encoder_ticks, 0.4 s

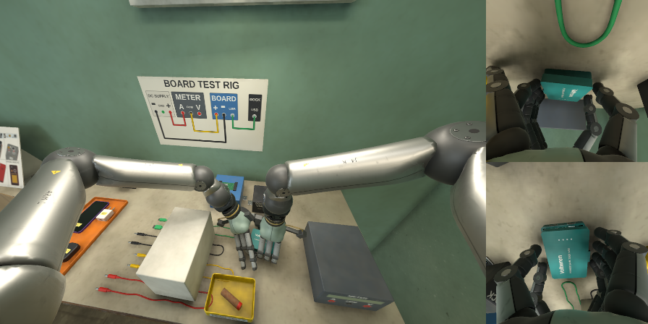R joints 107 12 -115 110 -65 7 14, 445 -23 29, 2 -2 -100, -99 13 -3, 84, tips 0 -52 145, 23 50 146, 0 50 147, -23 50 147. L joints 91 42 -109 114 -41 9 -24, 454 25 21, -6 -57 -82, 99 -10 0, 83, tips 0 51 145, 23 -98 133, 0 -50 146, -23 -101 131. Torso joints 672. Base. Camera 141 17 594, 79 15 -59, 18 -98 0
3265,2180,740,3302,1304,2127,2213,84,0,-52,145,23,50,146,0,50,147,-23,50,147,3086,2525,811,3344,1579,2147,1772,83,0,51,145,23,-98,133,0,-50,146,-23,-101,131,672,0,0,2048

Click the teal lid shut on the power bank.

3263,2178,735,3301,1310,2123,2213,79,0,-48,145,23,46,146,0,47,147,-23,46,147,3083,2524,810,3342,1581,2144,1769,81,0,50,145,23,-102,129,0,-48,146,-23,-103,129,671,0,0,2048
